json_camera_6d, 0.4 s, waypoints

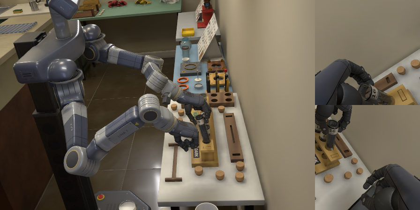R 100 151 1146, 12 86 50, 93 -27 24, 0, tips 17 47 121, 21 73 125, 5 33 83, -10 40 66, -21 39 59. L 171 60 1329, 32 83 46, -95 25 20, 25, tips 15 -26 125, 24 -65 126, 6 -66 126, -10 -42 56, -22 -42 51. Base. Camera 929, -11 -86 -50
{"right": {"position": [0.100, 0.151, 1.146], "rotation": [-0.340, -0.437, 0.833, 0.933, -0.265, 0.242], "gripper": 0.000, "thumb": [0.017, 0.047, 0.121], "index": [0.021, 0.073, 0.125], "middle": [0.005, 0.033, 0.083], "ring": [-0.010, 0.040, 0.066], "little": [-0.021, 0.039, 0.059]}, "left": {"position": [0.171, 0.060, 1.329], "rotation": [-0.050, 0.495, -0.867, -0.947, 0.254, 0.199], "gripper": 0.025, "thumb": [0.015, -0.026, 0.125], "index": [0.024, -0.065, 0.126], "middle": [0.006, -0.066, 0.126], "ring": [-0.010, -0.042, 0.056], "little": [-0.022, -0.042, 0.051]}, "base": [0.000, 0.000, 0.000]}

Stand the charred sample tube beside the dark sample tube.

{"right": {"position": [0.100, 0.151, 1.146], "rotation": [-0.340, -0.437, 0.833, 0.933, -0.265, 0.242], "gripper": 0.000, "thumb": [0.015, 0.048, 0.121], "index": [0.021, 0.073, 0.125], "middle": [0.005, 0.033, 0.082], "ring": [-0.010, 0.041, 0.066], "little": [-0.021, 0.039, 0.059]}, "left": {"position": [0.170, 0.065, 1.331], "rotation": [-0.050, 0.495, -0.867, -0.948, 0.250, 0.197], "gripper": 0.010, "thumb": [0.016, -0.039, 0.122], "index": [0.023, -0.060, 0.124], "middle": [0.006, -0.060, 0.124], "ring": [-0.010, -0.041, 0.056], "little": [-0.021, -0.042, 0.051]}, "base": [0.000, 0.000, 0.000]}
